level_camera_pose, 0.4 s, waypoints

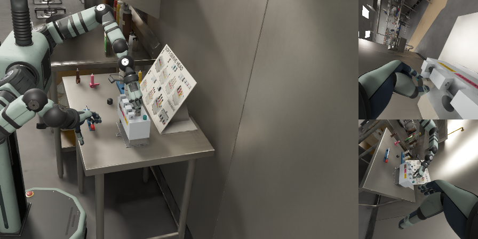R -229 821 1101, 32 93 18, 25 -27 93, 81, tips 13 -10 103, 18 89 104, 3 90 105, -11 90 102. L -82 933 1442, 31 95 5, -23 3 97, 12, tips 13 -21 105, 13 -53 106, 6 -38 52, -8 -36 47. Base. Camera 1954, 6 56 83, 99 -10 0
R443705525532593518525473593081t500500500i500500500m500500500r500500500 L479733610531595505477503597012t500500500i500500500m500500500r500500500 B500500500

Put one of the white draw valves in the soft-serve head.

L479734610531595505477503597009
